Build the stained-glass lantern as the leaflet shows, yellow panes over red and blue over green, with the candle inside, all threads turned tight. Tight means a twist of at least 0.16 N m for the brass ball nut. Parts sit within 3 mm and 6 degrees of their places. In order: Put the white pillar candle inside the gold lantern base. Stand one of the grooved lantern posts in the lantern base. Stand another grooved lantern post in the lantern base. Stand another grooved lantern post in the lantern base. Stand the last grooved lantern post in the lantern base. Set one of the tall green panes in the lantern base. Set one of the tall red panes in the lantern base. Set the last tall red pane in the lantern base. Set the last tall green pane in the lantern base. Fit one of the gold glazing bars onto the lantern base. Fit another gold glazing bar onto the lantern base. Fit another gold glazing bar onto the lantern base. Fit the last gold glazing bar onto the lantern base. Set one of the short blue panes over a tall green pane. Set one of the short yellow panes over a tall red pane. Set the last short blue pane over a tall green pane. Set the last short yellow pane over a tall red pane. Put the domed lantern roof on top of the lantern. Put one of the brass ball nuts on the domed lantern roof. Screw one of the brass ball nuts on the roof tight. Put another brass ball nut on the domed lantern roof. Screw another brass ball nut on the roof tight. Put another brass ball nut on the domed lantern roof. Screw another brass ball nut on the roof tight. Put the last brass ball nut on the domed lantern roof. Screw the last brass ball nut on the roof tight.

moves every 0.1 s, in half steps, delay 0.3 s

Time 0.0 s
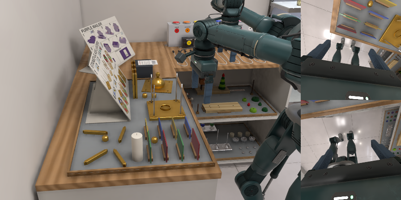C528 R575595534499600500481500598110e583553607 L542608469501600500480500598110e590555412

hold
R500494500 L500494500
R500480500e500482500 L500480500e500482500
R500464500e500464500 L500464500e500464500
R500454500e500454500 L500454500e500454500
R500456500e500456500 L500454500e500456500
R500462500e500458500 L500462500e500458500
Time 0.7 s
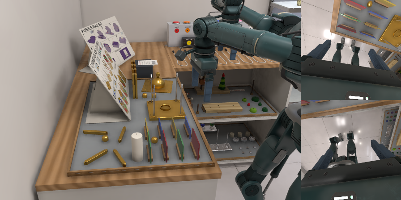C528 R575591534499600499481500598110e583549607 L542603469501600500480500598110e590551412

R500476500e500472500 L500478500e500472500
R500492500
hold
hold
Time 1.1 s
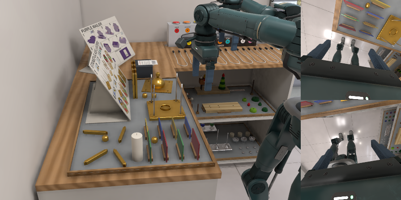C528 R576583534499600500481500598110e583541607 L542595469501600500480500598110e590543412

hold
L500498500
B501498499
B504494498
B509487496
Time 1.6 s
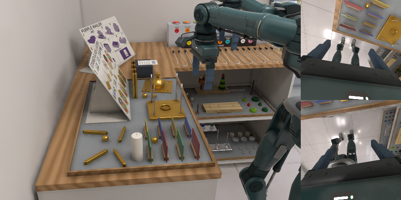C528 R576583534499600499481500598110e583541607 L542595469501600500480500598110e590543412

B514481493
B518475491
B521470489
B524466489
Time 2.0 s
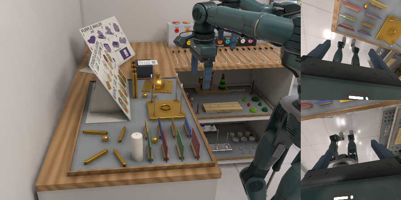C528 R574583536499600500482500598110e581541610 L540595472501600500481500598110e587543415

B525465488
B525465488
B523466488
B521469489
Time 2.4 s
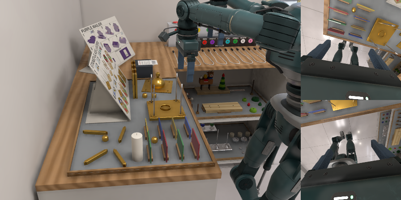C528 R562583552499600500485500599110e571541626 L526595488501600500484500599110e570543431

B519473490
B516478492
B511484494
B506491497
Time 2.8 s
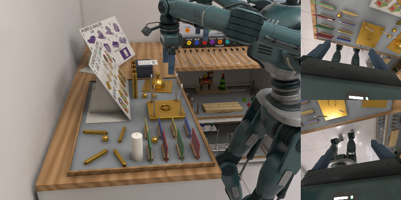C528 R552583567499600499489500599110e564541641 L513595505501600500488500599110e556543446

hold
hold
hold
hold
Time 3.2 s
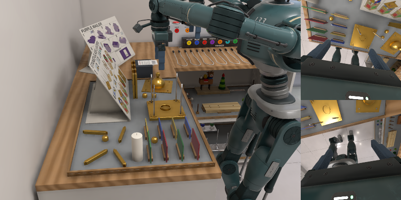C528 R547583574499600499490501600110e561541646 L508595512501600500489500599110e551543451

hold
R489504514500502500500 L495508486500500500460
R477508530500506500500 L489516466500500500460
R457514558500510500500 L478532437500500500460
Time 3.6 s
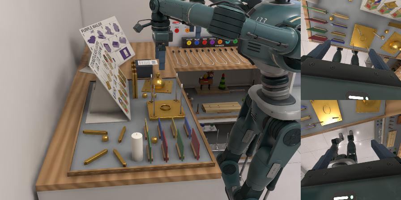C528 R548583573499600500490500600110e562541645 L508595511501600500489500599110e551543450

R439520582500512500500 L469544413500500500460
R428524596500516500500 L465552396500500500464
R427526600502516501500 L462554389
R434528591502514501500e535528527 L462556389
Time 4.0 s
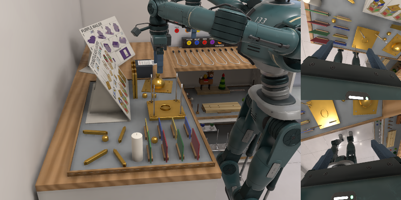C528 R541585582499600499495501600110e567548652 L505600502501600500489500599088e553547443

R446532572502512501500e523516516 L462556389
R465536544 L462556389
R484536520 L464556390
R496524505 L467556403
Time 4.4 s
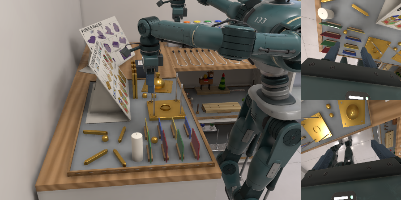C528 R529590600500600499505501600110e573553657 L498610482501600501489499599056e556553435

L473556421
L484552452
L492542478
L498522496
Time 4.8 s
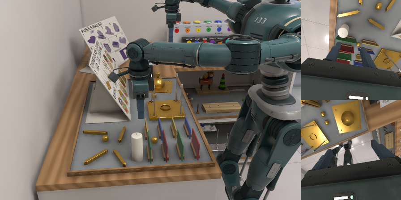C528 R524597606499600500508500600110e575556659 L491622459501600501489499599056e559560429

L500506500
Le499490502
R500500500500502500500 L500500500
hold
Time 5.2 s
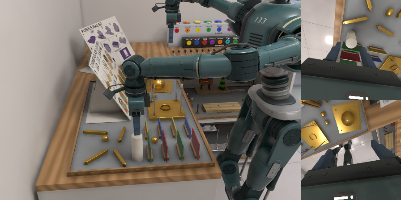C528 R524597606499600500508500600110e575556659 L489631453501600501489499599056e558565429

hold
L499514502
L499532502
L499550502
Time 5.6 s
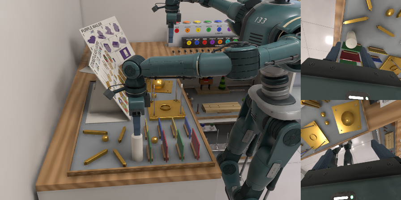C528 R524597606499600500509500600110e575556659 L489631453500600500489500599056e558564429

L499556502
L500550500
L500538500
L500522500
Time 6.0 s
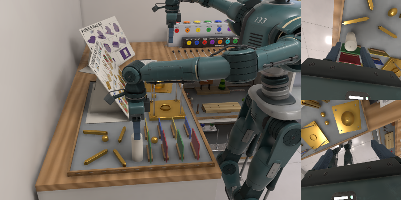C528 R524597606499600500509500600110e575556659 L488639453501600501489500599056e557568431

hold
hold
hold
hold
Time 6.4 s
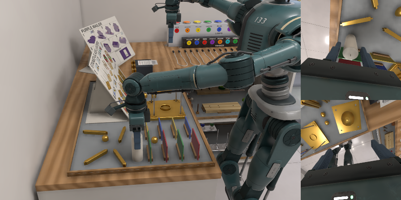C528 R524597606499600500509500600110e575556659 L488646453501600501489500599056e557571431

L500498500500500500460
L500500500500500500460
L500500500500500500460
L500500500500500500460
L500500500500500500490
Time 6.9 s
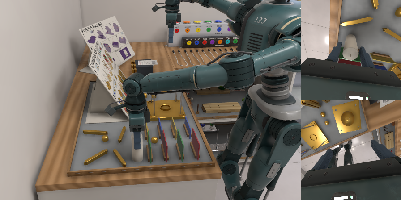C528 R524597606499600500509500600110e575556659 L488645453500600500489500599042e557571431

L500500500500500500490
L500498500500500500490
L500490500
L500482500
L500478500
L500480500
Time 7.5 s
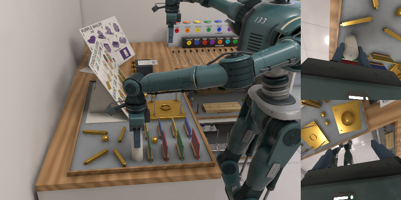C528 R524597606499600500509500600110e575556659 L488645453501600500489500599037e557570431

L500486500
hold
hold
hold
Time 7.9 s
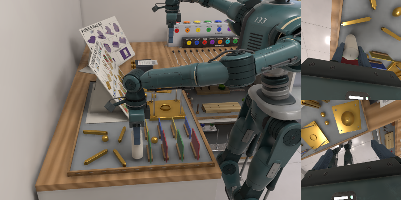C528 R524597606499600500509500600110e575556659 L488641453500600500489500599037e557569430

L500482500
L502460501
L507428501
L516410502
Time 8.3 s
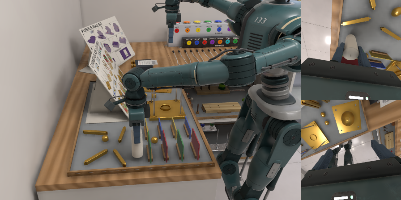C528 R524597606499600500509500600110e575556659 L488640453501600500489500599037e558568430

L530422503
L544450509
L553480529
L555498556
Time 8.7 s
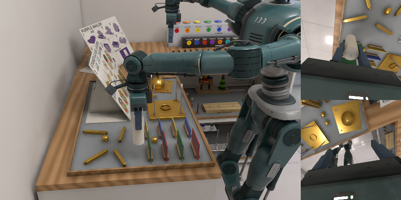C528 R524597606499600500509500600110e575556659 L491625453500600501489500599037e560562428

L548508588e494490508
L536512612e474492530
L528514626e460496548
L523516630e454502558
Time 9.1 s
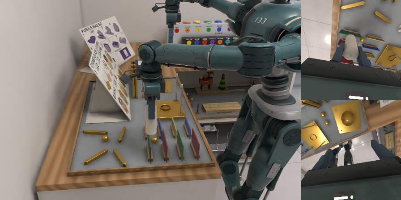C528 R524597606499600500509500600110e575556659 L503622465500600500489500599037e564558423

L521514628e454504565
L523514627e455504574
L520514627e458504579
L520514627e460504590
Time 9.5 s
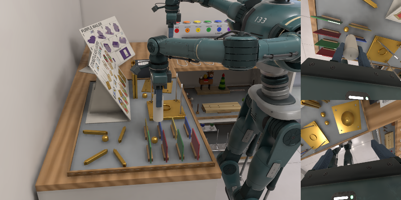C528 R524597606499600500509500600110e575556659 L508625491501600500489500599037e555558435

L520514627
L521516623
L519518606
L516524584
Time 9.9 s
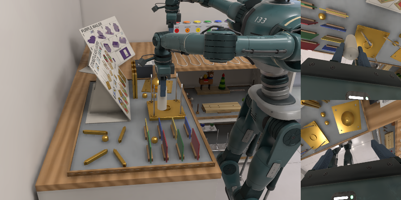C528 R524597606499600500509500600110e575556659 L512628518501600500489500599037e546559454

L509532550
L503534522
L499522504
hold
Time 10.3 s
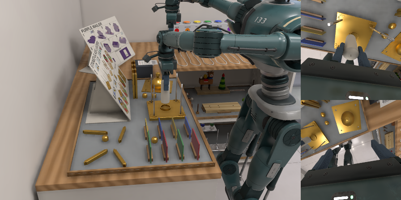C528 R524597606499600500509500600110e575556659 L516634537501600500489500599037e543563469

hold
hold
L500500500
L500504500
L501508498
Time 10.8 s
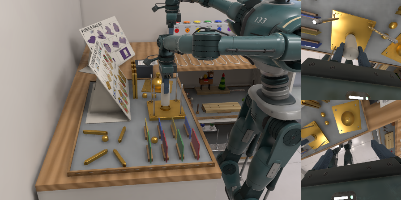C528 R524597606499600500509500600110e575556659 L516636537501600500489500599037e543564470

L501512498501500498500
L501512498
L500510500
L500508500
L500508500
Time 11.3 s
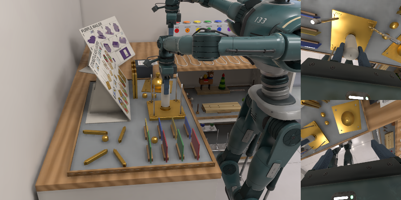C528 R524597606499600500509500600110e575556659 L516638537501600500489500599037e543565470

L500510500
L500510500
hold
hold
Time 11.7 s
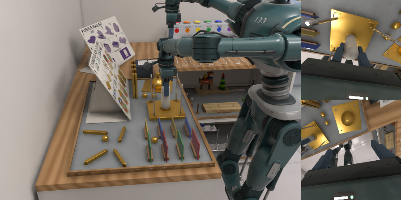C528 R524597606499600500509500600110e575556659 L516640537501600501489500599037e543567470

R489504491500498500460 L502502501500500500510
R474512482500496500460
R453522466500494500460
R434532451500492500460
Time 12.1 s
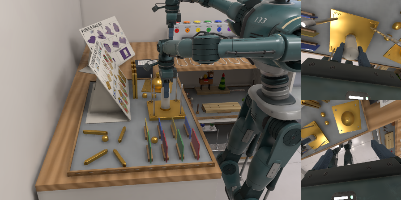C528 R524597606499600500509500600110e574556658 L516641537501600500489500599037e543567470

R420538440500490500460
R414540435500490500460 L498498499
R412542434499490502465e424498428 L500482500
R412542434500490503500e428500420 L500460500
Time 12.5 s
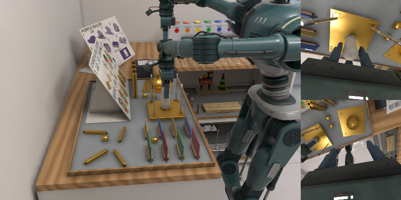C528 R513602598499600500504500600078e561555650 L516642537501600500489500599047e543567470

R412542434500490503500 L500430497
R414542435499490502500 L501410488
R426544445499492502500 L510414465500498500500
R444546458499494502500 L518432438500496500500
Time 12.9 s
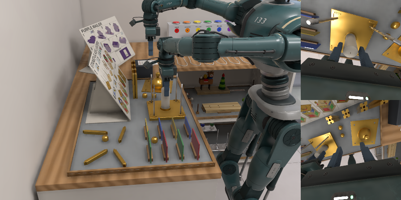C528 R494611584500600500496500600042e545555633 L516636537501600500489500599047e543563469

R467542477500496503500 L524448407500494500500e526462409
R485534490 L529456388500494500500e539466388
R496520499 L534462379498494499500e549476386
R498506499500500500500 L535462377498494499500e558482390
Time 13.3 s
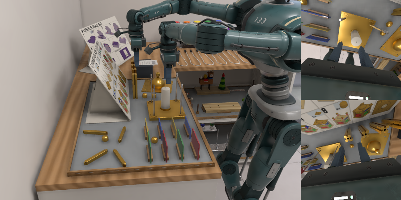C528 R481619574500600500491500600038e538559621 L518621530501600501488500599047e545556461

R500500500 L533462376498492499500e568486393
L532460378498492499500e576490400
L532462378498494499500e583496407
L532462378498494499500e589500415
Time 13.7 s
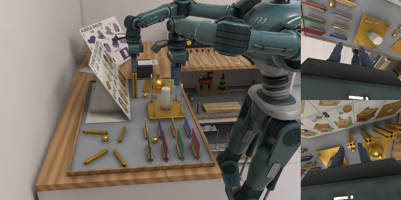C528 R479624573499600500490500600038e537562619 L525612506501600501483499599047e555550437

L532460378498492499500e593506423
L532460378498492499500e595508434
L531462379498494499500e596512443
L531464382498494499500
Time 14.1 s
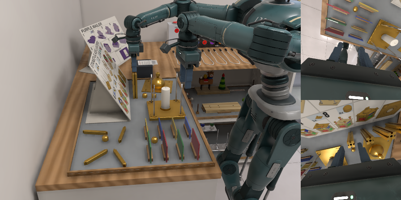C528 R479624573499600500490500600038e537562619 L532602477500600501477499597047e578550413

L525476400498494499500
L519490424
L510512455498498499500
L504526478
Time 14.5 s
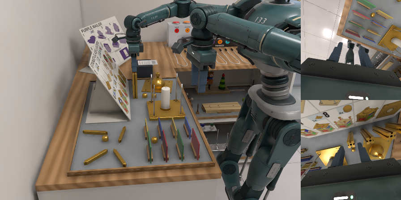C528 R479624573499600500490500600038e537561619 L539594452500600501473499596047e596553403

L501522493
L500508497
hold
hold
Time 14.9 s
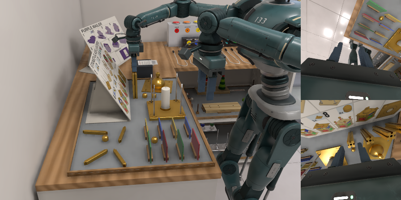C528 R479624573499600500490500600038e537561619 L541596444501600501471500596047e601556402

R500512500500502500500
R500526503
R500540503498502499500
R499548502498502499500
R500554500
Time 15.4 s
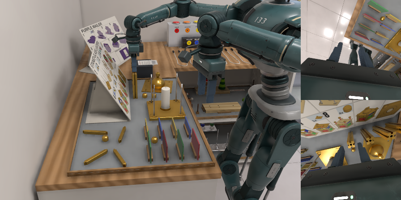C528 R479625573499600500491500600038e537563619 L541597444501600500471500596047e601556401

R500552500
R500542500
R500532500
R500518500
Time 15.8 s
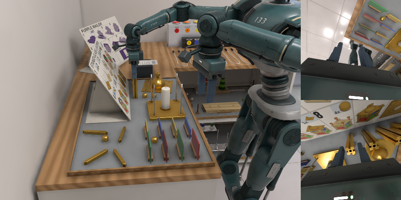C528 R479636573500600499492501600038e536568618 L541597444501600500471500596047e601556401

hold
hold
hold
hold
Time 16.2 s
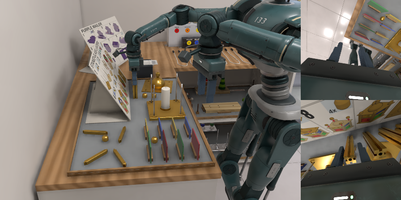C528 R479641573500600499492501600038e536570618 L541597444501600500471500596047e601556401

R500500500500500500462
hold
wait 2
R500500500
hold
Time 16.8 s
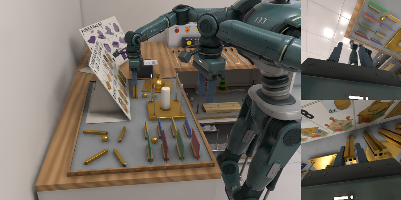C528 R479641573500600499492501600022e536570618 L541597444501600500471500596047e601556401

R500490500
R500472500
R500444500
R500412500
R500408500
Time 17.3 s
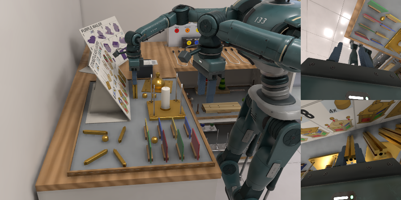C528 R479640573500600499492501600022e536569618 L541597444501600500471500596047e601556401

R500428500e501458498
R500460500e501474498
R500482500
hold
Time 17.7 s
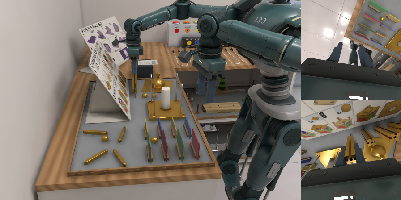C528 R479625573499600499492501600022e537563619 L541597444501600500471500596047e601556401

hold
hold
R505492487
R515480468
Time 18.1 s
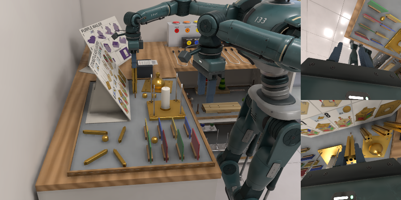C528 R479620573500600499492501600022e537560619 L541597444501600500471500596047e601556401

R528462438
R539450414
R546440399
R547438395501498498500
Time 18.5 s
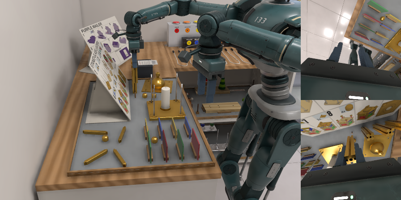C528 R480618570500600499492501600022e537559618 L541597444501600500471500596047e601556401

R548436393
R549436396
R548440400
R542450411499498502500e502466433
